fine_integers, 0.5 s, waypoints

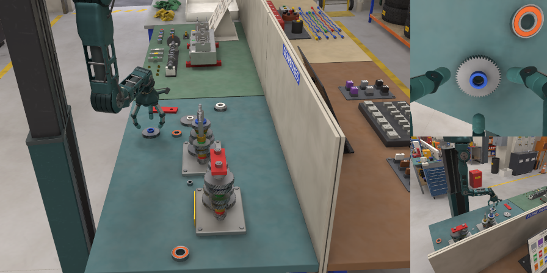R 201 298 58, 0 0 -100, -15 -99 0, 82, tips 0 -49 152, 43 25 152, -43 25 152. Base. Camera 201 -1336 914, 12 86 -50, 99 -16 -4
20103,29773,5763,-31312,2335,-4,8216,0,-4939,15196,4257,2458,15215,-4294,2479,15217,0,0,0

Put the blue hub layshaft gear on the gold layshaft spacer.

20009,29693,1369,-31318,2350,16,8275,0,-4957,15198,4276,2495,15218,-4297,2465,15220,12,0,2
